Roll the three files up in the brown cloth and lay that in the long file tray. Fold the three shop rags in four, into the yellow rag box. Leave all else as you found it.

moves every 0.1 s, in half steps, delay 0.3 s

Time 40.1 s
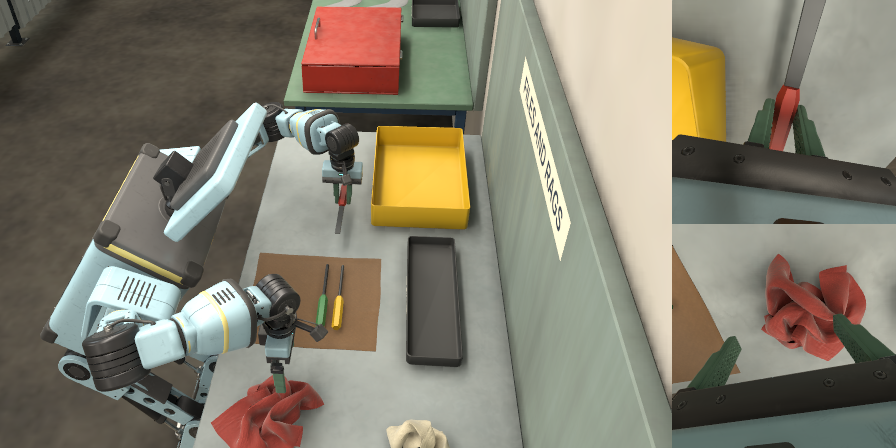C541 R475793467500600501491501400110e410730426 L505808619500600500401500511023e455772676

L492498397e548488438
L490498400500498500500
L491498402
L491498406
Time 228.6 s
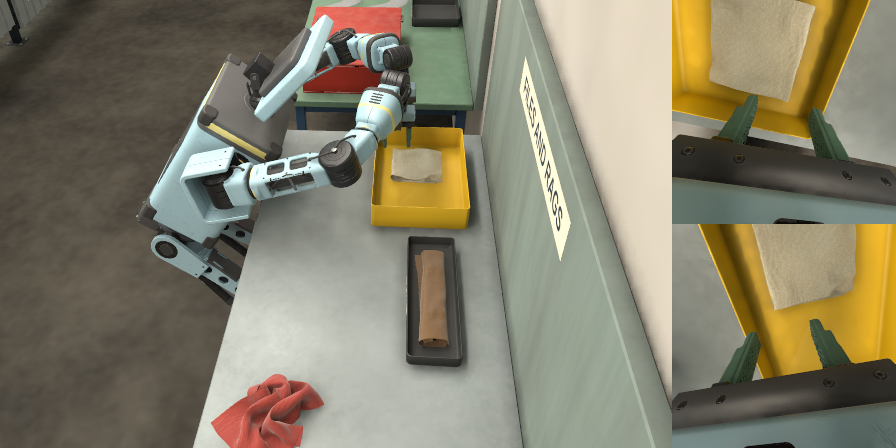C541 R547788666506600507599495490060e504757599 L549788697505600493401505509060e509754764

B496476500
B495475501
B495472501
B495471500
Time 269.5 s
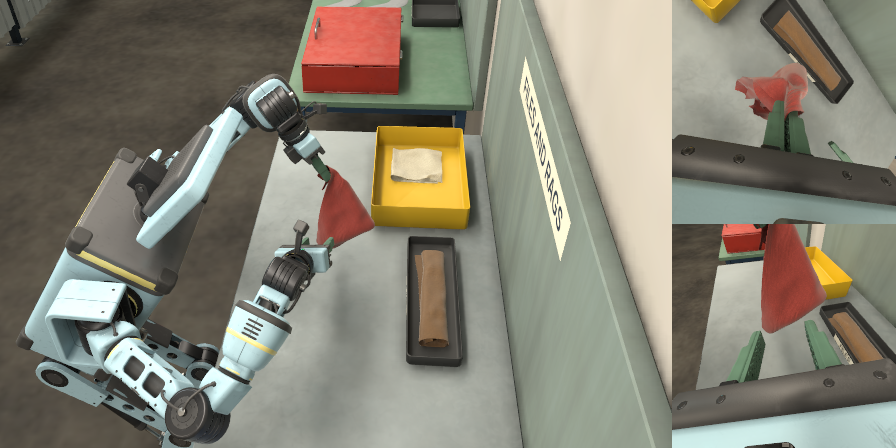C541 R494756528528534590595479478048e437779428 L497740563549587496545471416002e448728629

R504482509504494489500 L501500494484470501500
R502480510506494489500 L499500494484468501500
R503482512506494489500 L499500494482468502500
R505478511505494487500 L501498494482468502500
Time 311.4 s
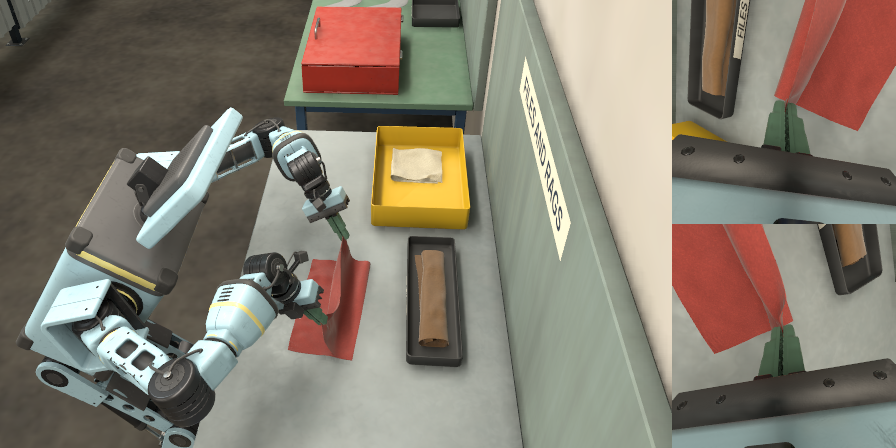C541 R493796501553585509583451474002e432759427 L506796573546585473413549505001e454772657

hold
hold
hold
hold
R484518503500500492500e492500492 L480520504498496492500
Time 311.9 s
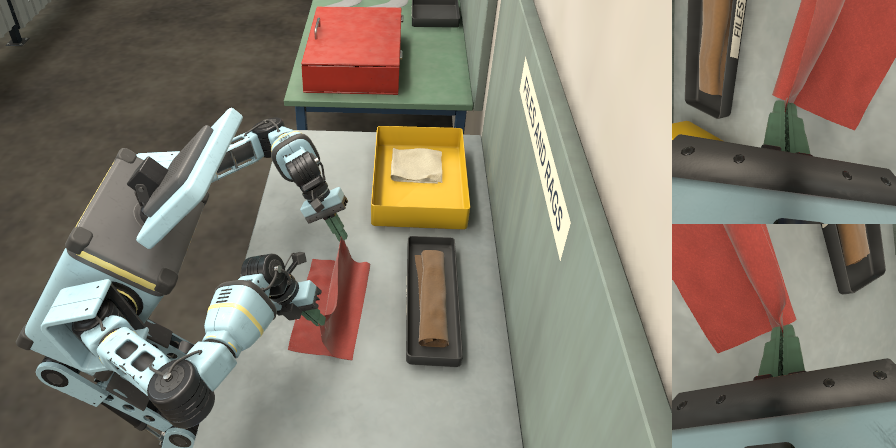C541 R493797501552585509584452474002e432759427 L506796573546585473413549505001e454772657

R469538507499500486500 L461540509497494486500
R462544506500500484500 L455544510495494485500
R464544506501502485500 L459544509495494487500
R464544506501502485500 L462546506495496489500
R464544506499502488500 L464546506497498488500
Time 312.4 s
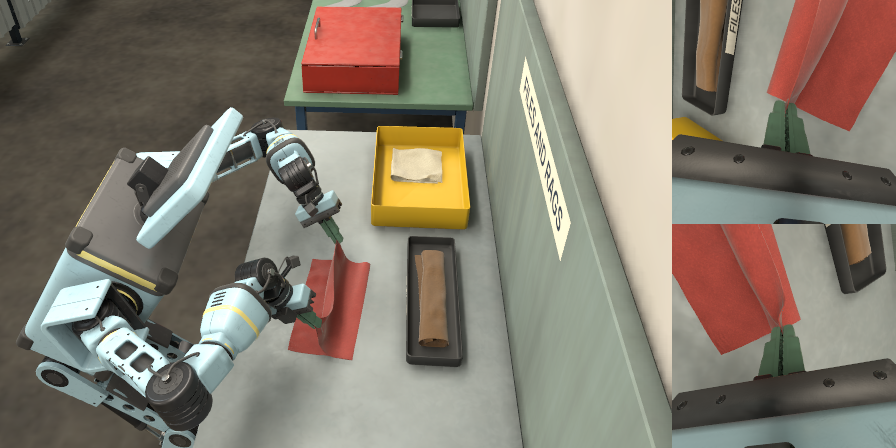C541 R489802502558581509580446474002e430761425 L501802574552581473416555502001e450775662

R468542505500502490500 L468540505497498488500
R474536504500502490500 L473536506496496491500e485518516
R480528502500502492500e504514501 L480528504497498495500e490506508
R484520501 L486520501499500496500e495510503
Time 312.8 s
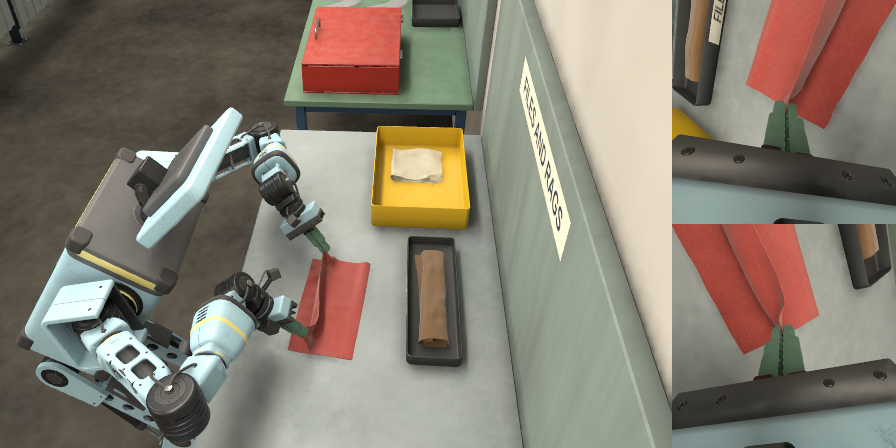C541 R481812504566575508574438473002e431767424 L493812575560575472422562498001e446782667

R490512502 L490514500
R494510501500500498500 L494510501500500498500
L497506503
R500502500
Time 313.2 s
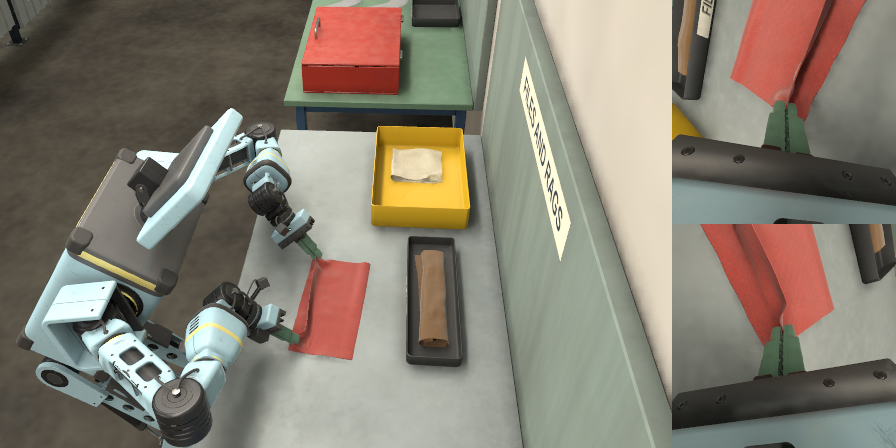C541 R477817504570571507570434472002e432769424 L488817576564572472425565496001e444784668

L500500500
hold
hold
hold
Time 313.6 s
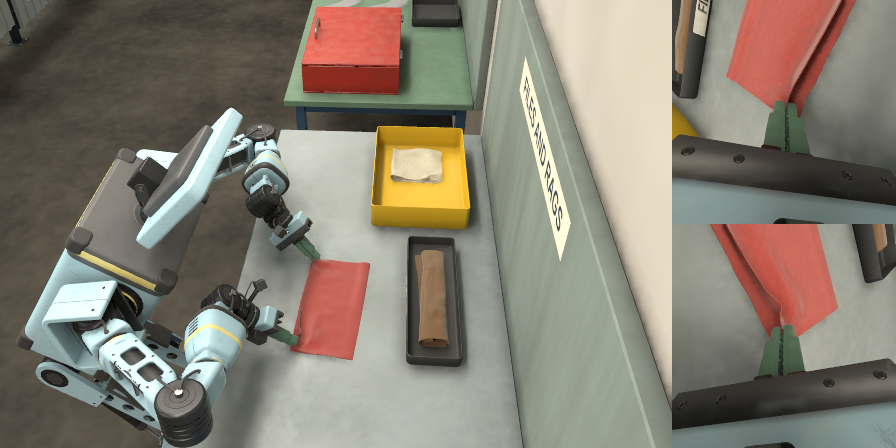C541 R477818504570571507570434473002e432770424 L488818576564571471425566496001e444784669

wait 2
R500498500500500502510 L502498500500500502510
R500498500501500504500
R500496498501500504500 L500496500501500504500
R500494498501500506500 L498494500501502506500
R494492499502498508500 L494490501502502508500
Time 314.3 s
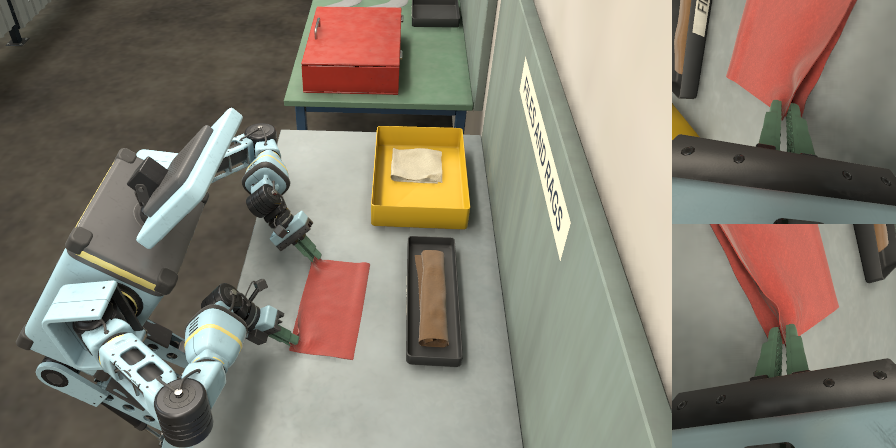C541 R477818504569572507571435472012e432769424 L488818576564572472424565496011e444784669

R490488500501496512500 L491488504503502512500
R485484499501496514500 L487484505501502514500
R484480500501496514505 L485480507501504512505
R485476497501496514500 L485474507503504514500
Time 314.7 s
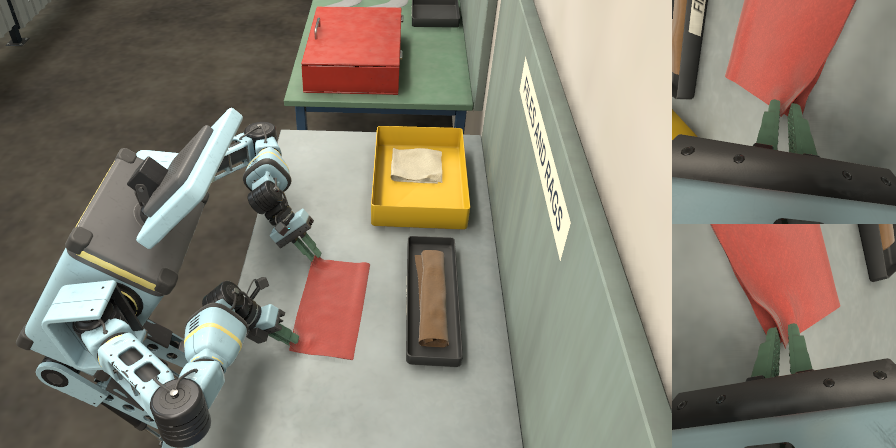C541 R475816504564576509575440473012e430768423 L487816577558576472420560498011e445782669

R487472497500498516503 L489470505508504517508
R489470498498496519500 L490470502508504517500
R492472500498498519504 L493470504508506517504
R494474501498506519500 L498474500510514516500
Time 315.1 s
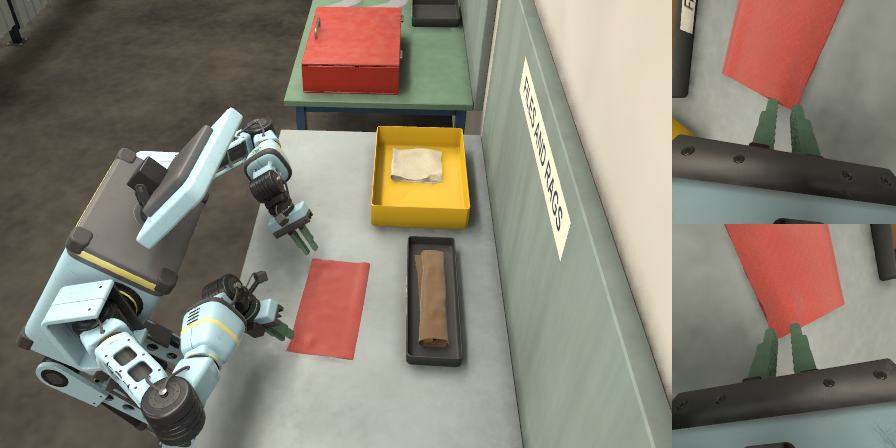C541 R472811504555583511582449474020e428764422 L484811578549583473414551502019e445778668

R497476503498516519504 L507478492511522514504
R502480508500520518500e518472527 L518480488513524513500
R503482512500522516504 L525482482513524513504
R504484518500522518500 L534482476513526513500
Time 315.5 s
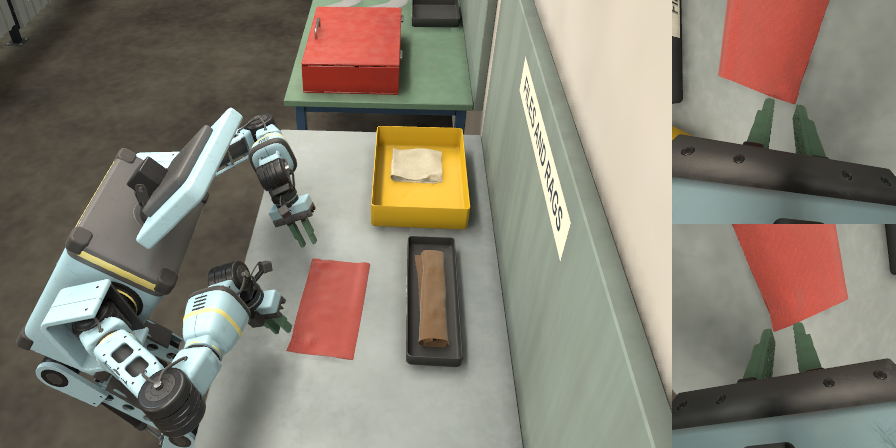C541 R471805504543590508588461471028e429759425 L483805578536590475410540514027e447773665

R507484523500520518504 L545484470511526514504e537478447
R510484526500520518500 L553486464511526512500
R509486531498522519504 L561486460513526512504
R512488534498522519500 L568488454513526512500
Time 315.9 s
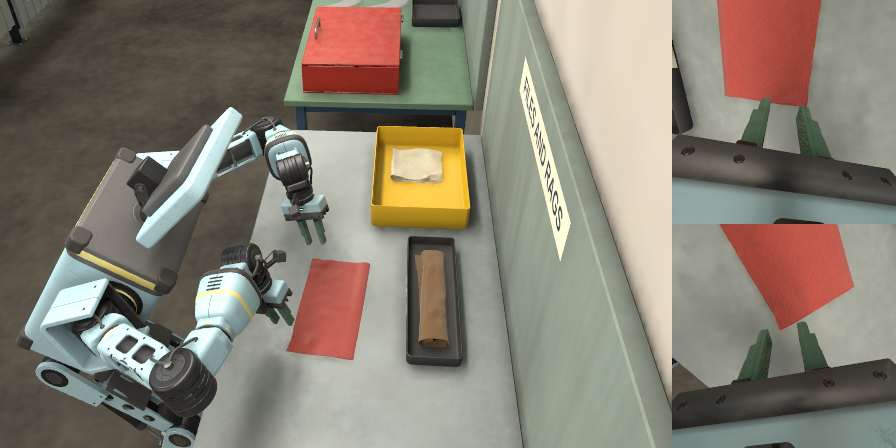C541 R472801508530595502586474457036e435754432 L491801573521595479411528535035e455769655

R514492534500518516500 L568492456513522512500
R509498523500512510500 L545496472508514507500
R504500507500504502500
hold
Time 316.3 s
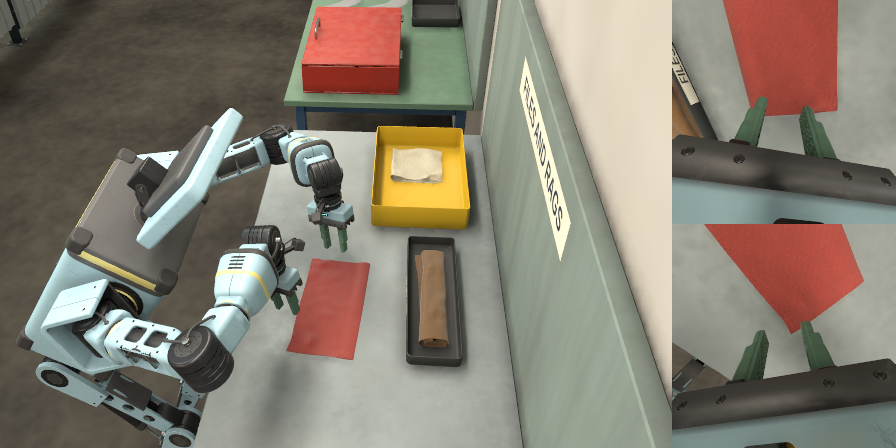C541 R474798515516599498581485444040e442751443 L505798563508599486417515554039e464766636

L500500502
R500502502500502500503 L503502497500502500500
R503506514502516502500e505494511 L512506481502514502500
R502510528503530503500e512492528 L521510467504528501503
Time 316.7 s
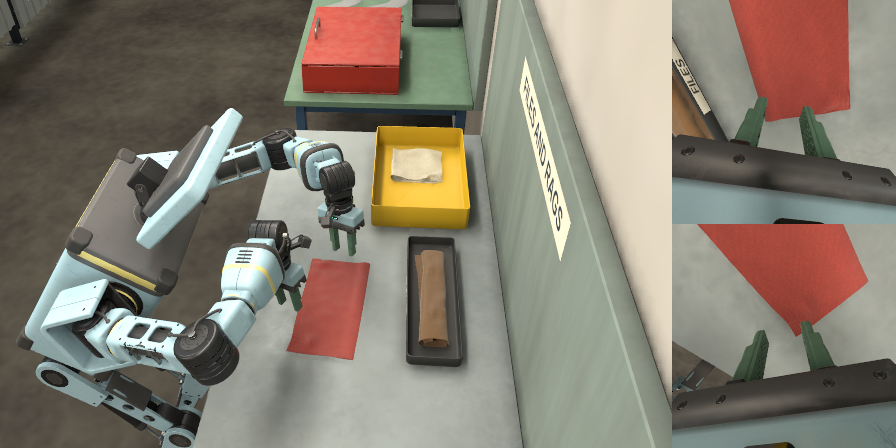C541 R474798516515599498581486442040e442751444 L506798562507599486419514556039e464766633

R503514532503534505500e515496531 L524514460504536501500
R505516532505536505500e515500531 L522516460505538503500
R505514532505536503500 L518516461505538503500
R505516530503536503503 L514516462504536501503
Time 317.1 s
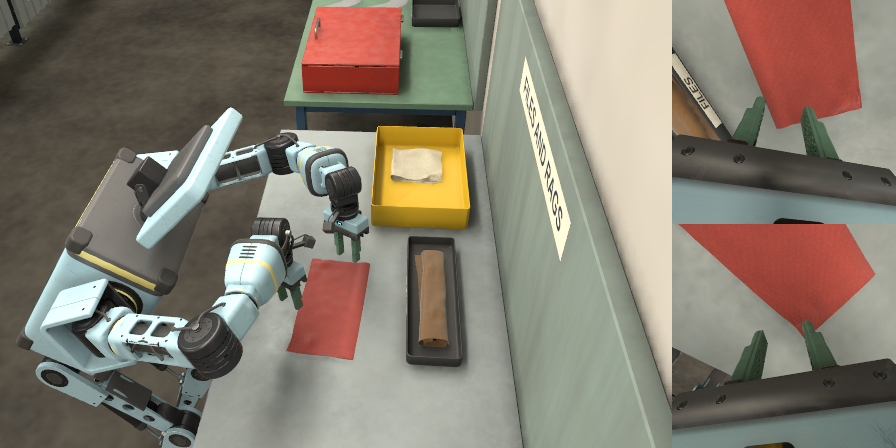C541 R475800521512599497569489428043e445750449 L510800556504599488430511570042e467766624

R505516530503536503500 L509516467504536501500
R506518529505536503500 L506516470504536501500
R508518527505536503500 L500518471504536501500
R508520525505536503500 L498520472504538499500
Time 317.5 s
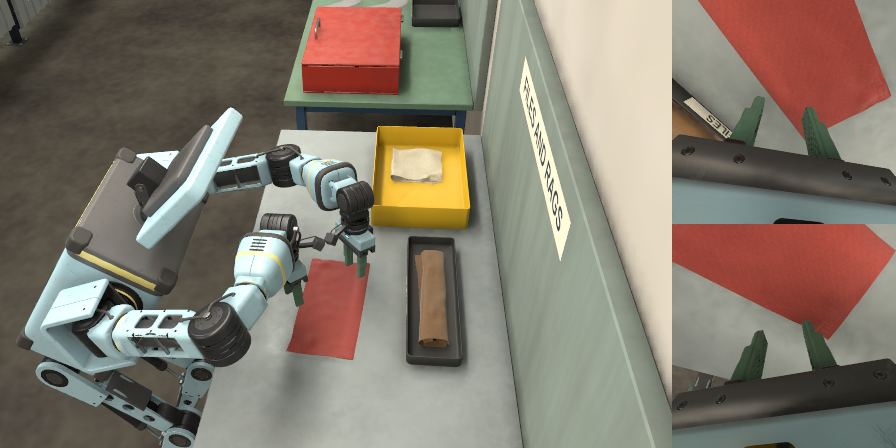C541 R476803528508600497547493412046e448751456 L513804547498600492453507588045e468767612

R510520525504536501500e507500523 L498520474504538499500
R513520524502536500500 L496520474504536499500
R513522524502536502500 L494522475504536499500
R515524521504536501500 L495524479503536497500e499504478
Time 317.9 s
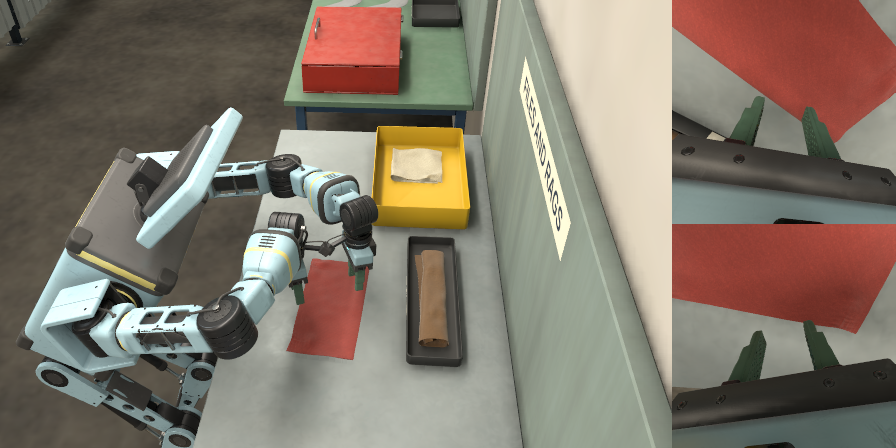C541 R478808533505600498520497402046e450752462 L513808541496600496479503598045e468769603

R517524521504536501500 L495526479503536497500e499504478
R516522519504534501500 L494522481502534500500e497506484
R509514512502522500500 L495514489500522500500
R503506503
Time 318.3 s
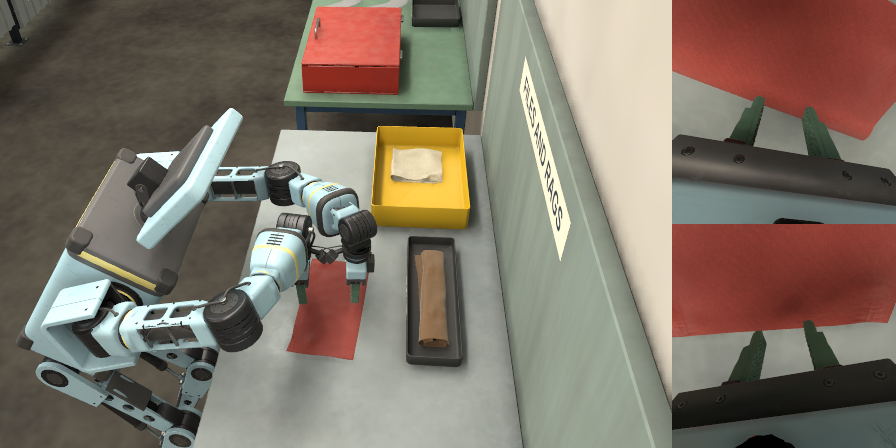C541 R482813538503600499493499400046e452754467 L512813536497600500507500600045e468770597

hold
hold
R500510500 L500510500
R500522500 L500520500
R500524500 L500522500
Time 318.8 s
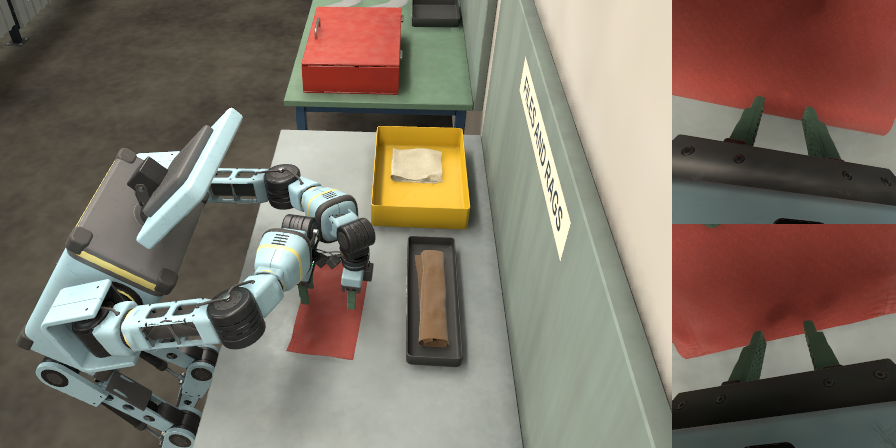C541 R483815540503600499483500402046e453755469 L511815535497600500517500599045e467771596

R500520500 L500516500
R500516500 L500514500
R500514500 L500514500
R500510500 L500512500
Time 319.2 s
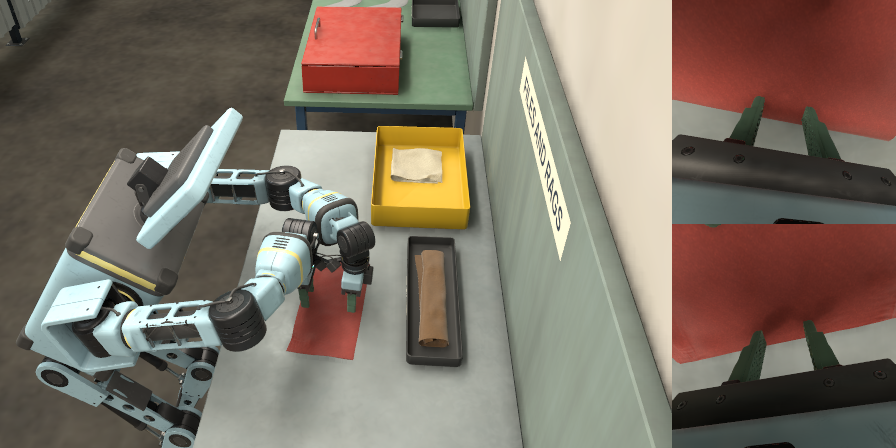C541 R483819540503600499483500401046e454757468 L511819535497600500517500599045e468773597

R500508500 L500508500
hold
hold
hold
